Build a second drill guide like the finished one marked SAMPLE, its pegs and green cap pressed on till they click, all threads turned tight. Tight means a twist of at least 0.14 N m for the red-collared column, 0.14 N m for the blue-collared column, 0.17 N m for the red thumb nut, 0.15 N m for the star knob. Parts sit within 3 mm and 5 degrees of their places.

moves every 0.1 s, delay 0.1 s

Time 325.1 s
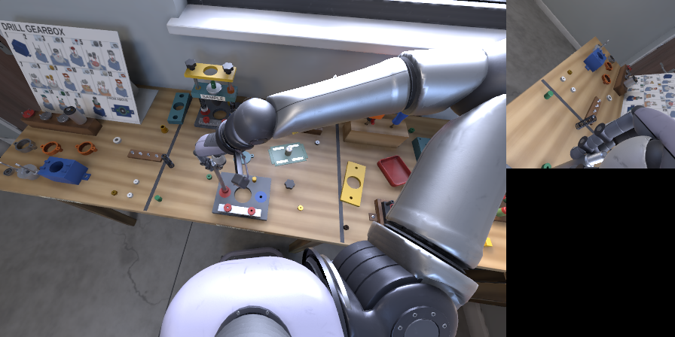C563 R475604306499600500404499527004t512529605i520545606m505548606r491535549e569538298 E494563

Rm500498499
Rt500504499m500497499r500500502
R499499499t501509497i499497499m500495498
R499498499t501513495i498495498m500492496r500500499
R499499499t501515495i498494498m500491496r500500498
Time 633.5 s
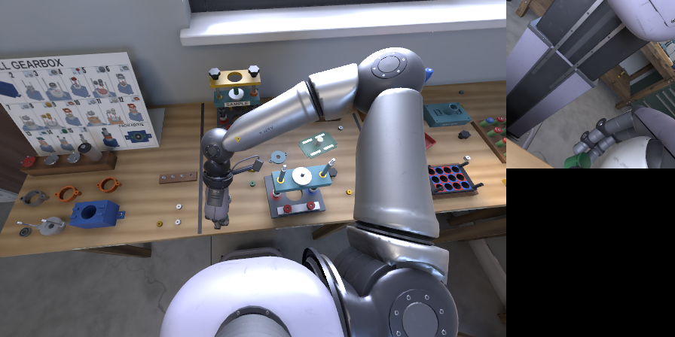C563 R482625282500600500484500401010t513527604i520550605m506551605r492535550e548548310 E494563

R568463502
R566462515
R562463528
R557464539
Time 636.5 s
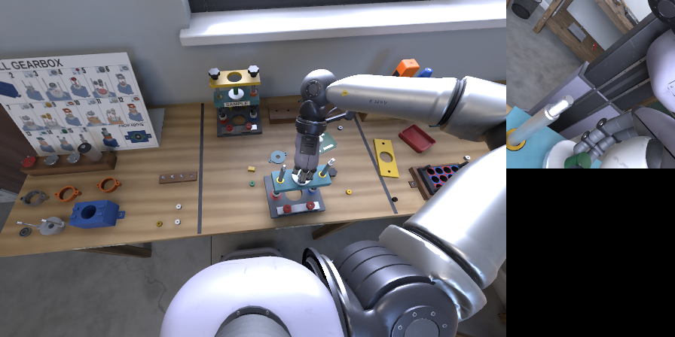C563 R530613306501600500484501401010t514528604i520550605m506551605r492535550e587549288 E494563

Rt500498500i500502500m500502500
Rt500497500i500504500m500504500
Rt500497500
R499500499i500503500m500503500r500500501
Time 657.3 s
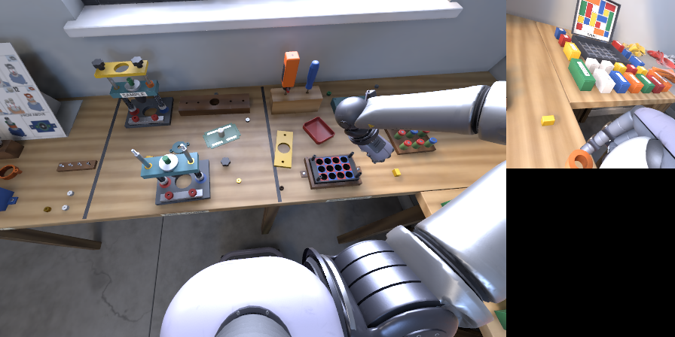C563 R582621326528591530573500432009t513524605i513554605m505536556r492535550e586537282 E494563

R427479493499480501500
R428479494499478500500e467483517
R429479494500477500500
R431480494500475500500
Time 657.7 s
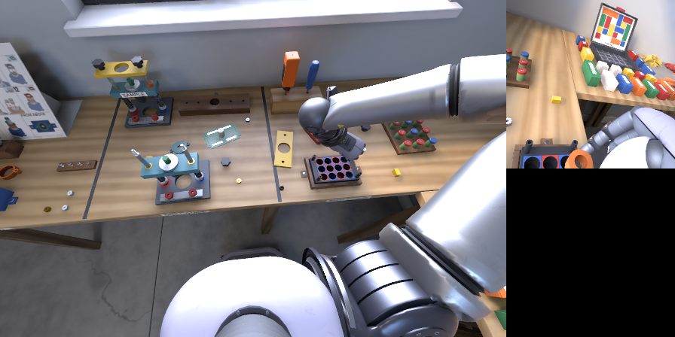C563 R559614325521591535586500449009t513524605i513554605m505536556r492535550e576531288 E494563

R432480494500474501500
R433480494499472501500
R435481495499471501500
R436481495500470500500
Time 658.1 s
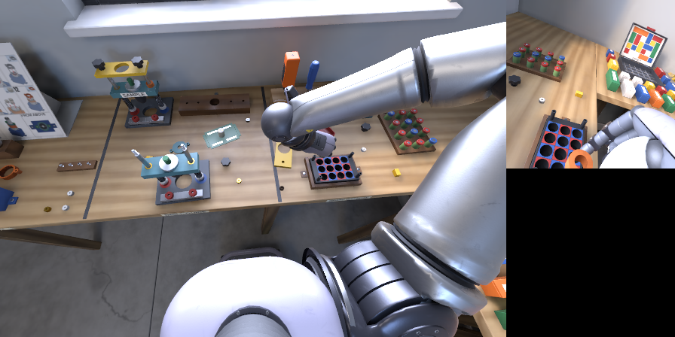C563 R537608323511591540597500475009t513524605i513554605m505536556r492535550e564526291 E494563

R437481495500469500500
R438481495500468500500
R439481495500468500500
R440481496500467500500
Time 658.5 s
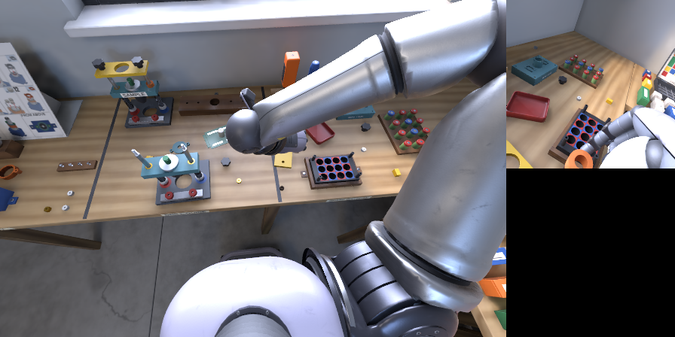C563 R517602322497591541600500508009t513524605i513554605m505536556r492535550e553521292 E494563

R440482496500467500500
R440482496500466500500
R440482496500467500500
R440481497500467501500
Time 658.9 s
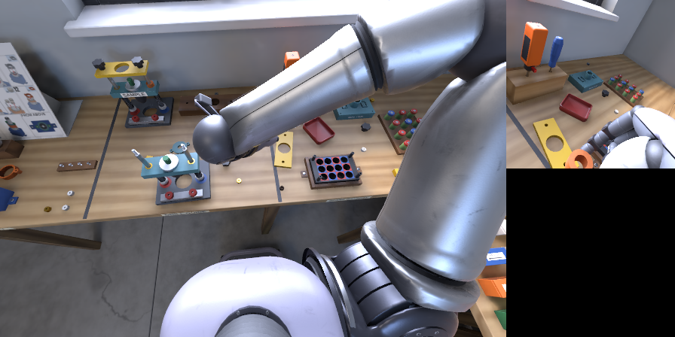C563 R497596321483591537590499543009t513524605i513554605m505536556r492535550e546518291 E494563

R439482497500467501500
R438483497500468501500
R437485496500470500500
R438488496500472500500
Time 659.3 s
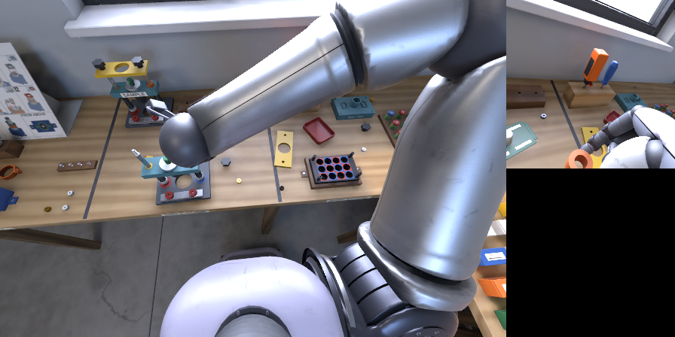C563 R480592320472591530572500569009t513524605i513554605m505536556r492535550e540517291 E494563

R445494497500477500500
R455501497500482501500
R470512498500488501500
R483519499500493501500
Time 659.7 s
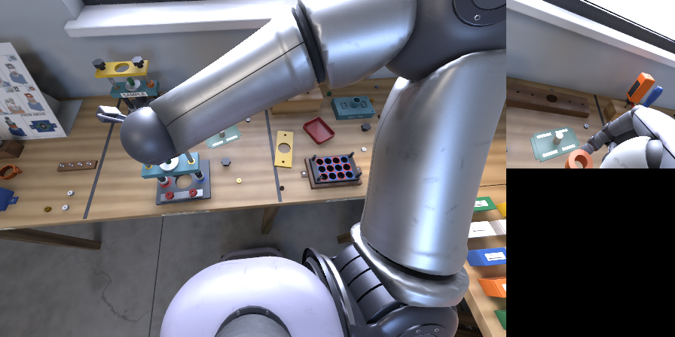C563 R460588319465592519548500588009t513524605i513554605m505536556r492535550e533519293 E494563

R493518499500496500500
hold
hold
hold
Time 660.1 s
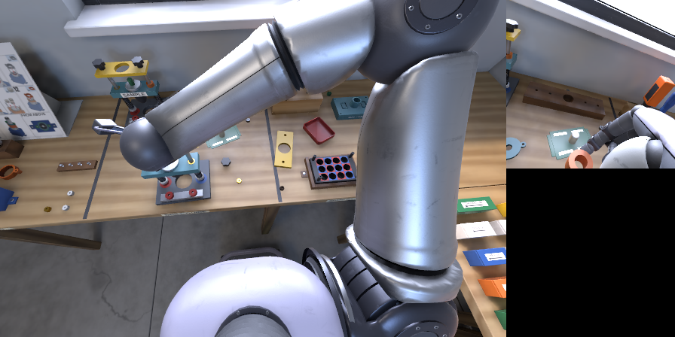C563 R455593318463591517542500591009t513524605i513554605m505536556r492535550e529521294 E494563

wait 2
R499500500
hold
R500502500500500501500
R500505500
R501507499501500502500
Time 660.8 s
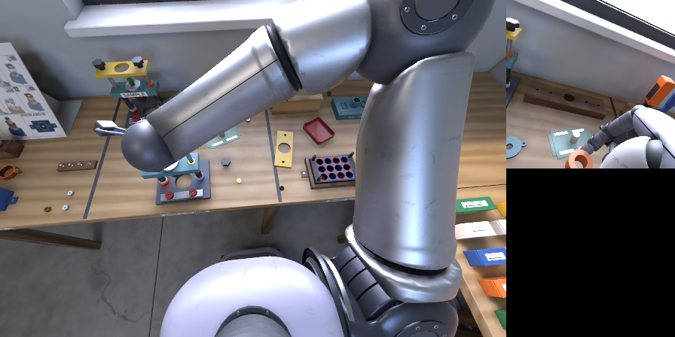C563 R455594318463591517541500591009t513524605i513554605m505536556r492535550e529521295 E494563

R500508499
R500511499
R500516499e495509506
R500520500
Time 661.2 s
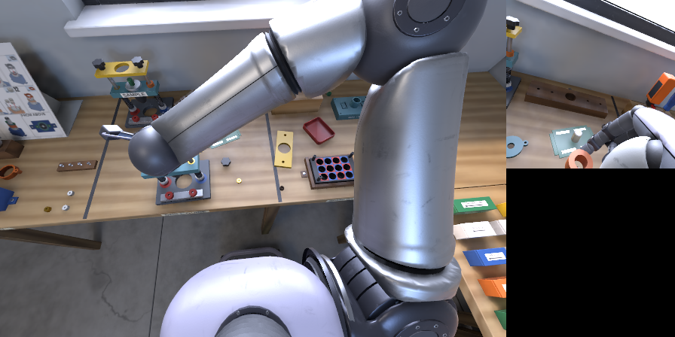C563 R455597318461591518541500591009t513524605i513554605m505536556r492535550e528522295 E494563

R500526500
R499534500
R499542499
R500542500
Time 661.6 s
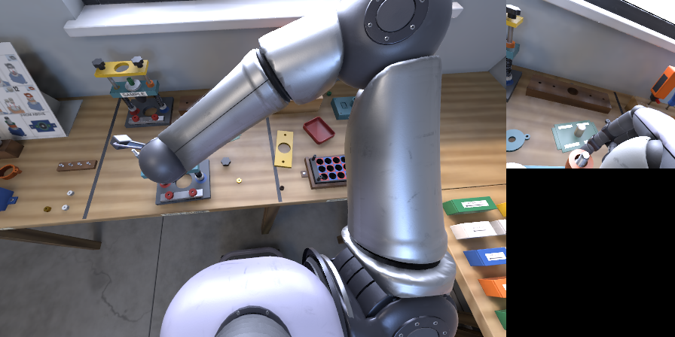C563 R455604318461591518541500591009t513523605i513554605m505536556r492535550e525526298 E494563

R500536500
R500523500
hold
hold
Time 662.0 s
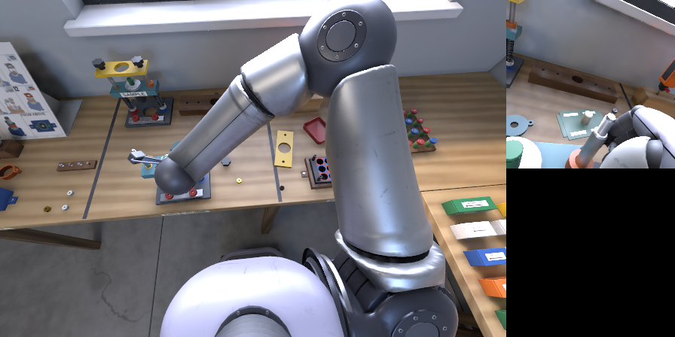C563 R456616318461591518541500591009t513523605i513554605m505536556r492535550e520531300 E494563

hold
hold
Rt500507499i501495499
Rt500502500i500498500
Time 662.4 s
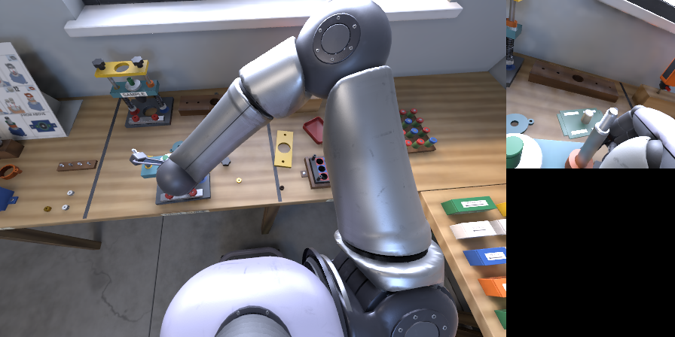C563 R455616318461590518541500591009t514524605i513554605m505536556r492535550e520531301 E494563

Rt500499500i500501500
Rt500498500i500502500
Rt500496500i500504500
Rt500495500i500505500
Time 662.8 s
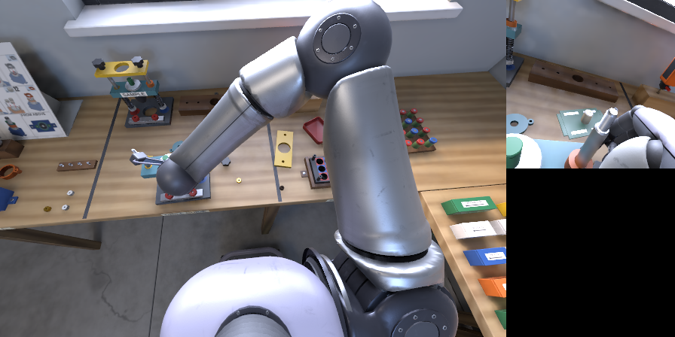C563 R456616318461590518541500591011t514522605i513555605m505536556r492535550e520531301 E494563

Rt499489500i500512500m500500502r500499502
Rt498488499i500513500m500500504r500499504
Rt497488499i499512500m500500505r500499504
Rt497492499i500508500m500500504r500500503
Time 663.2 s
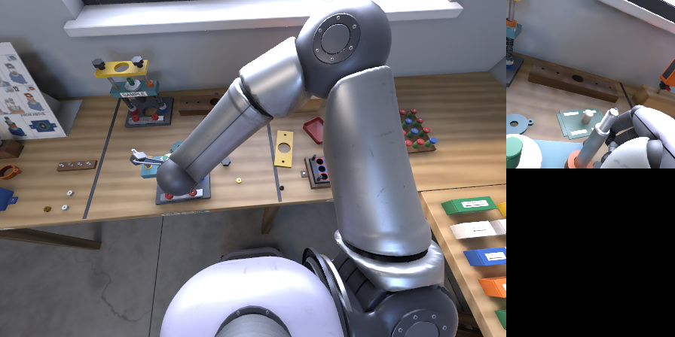C563 R455617319461590518542500591024t514514605i513565605m505536559r492534553e520531301 E494563

R500500499t497495499i499505499r500500502
R504491497t498499500i500501500m500500502
R509480495t499507500i500495500m500501500
R513468493t500510500i500492500m500500498r500500498
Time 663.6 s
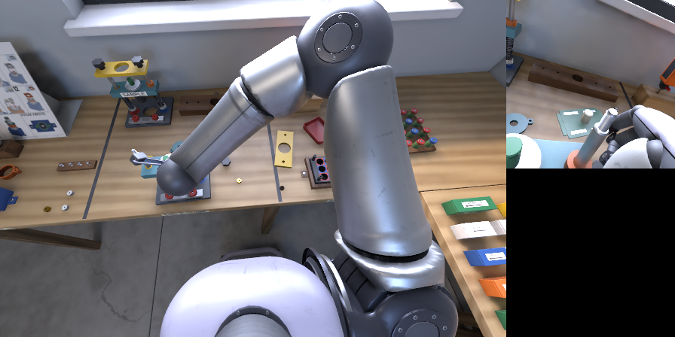C563 R456616318461591518541500591031t512509604i513570605m505536562r492534555e520531300 E494563

R516463492t501509500i500493500
R512470494t501499500i500500501m500500501r500500501
Rt500496501r500500502
R502493498i500502500
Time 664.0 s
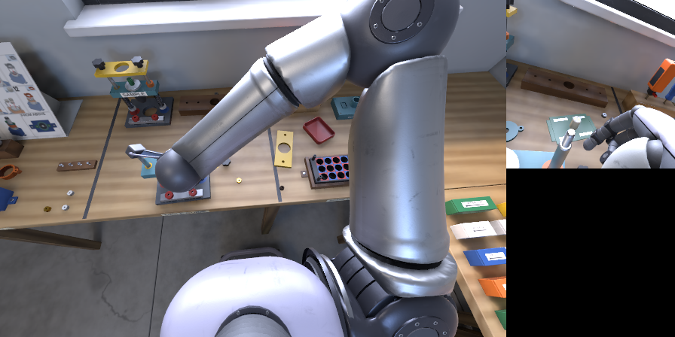C563 R460606316461590518541500591021t513516604i513564606m505536561r492534554e528525298 E494563

hold
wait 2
Ri500501500m500500501
Rt500495501i501506501m500501508
Rt500486500i503516501m499511528
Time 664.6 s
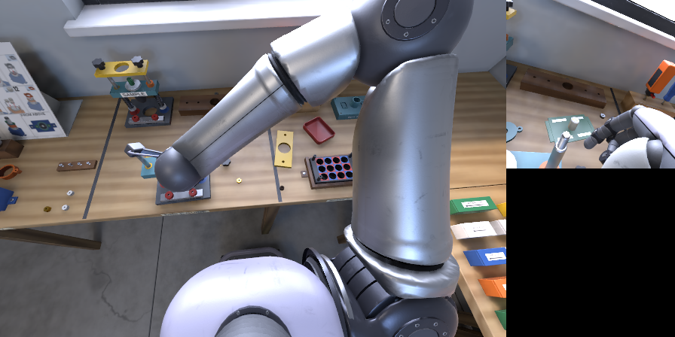C563 R461605316461591518541500591025t513513605i513565605m505537562r492534556e529524297 E494563

Rt501484500i504518500m499536540
Rt500483498i505515498m500548533
Ri505508498m501543515
Rt500492498i503504499m501519503
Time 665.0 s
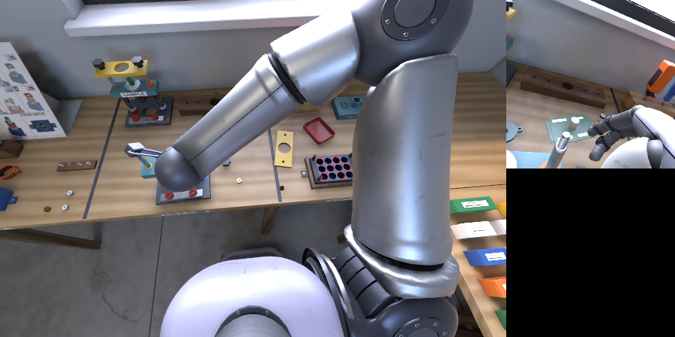C563 R461605316461591518541500591064t513497605i517583606m504565603r492534556e529524297 E494563

Rm501510499
hold
hold
R510503505499504499500t500506502i500497501m500499500
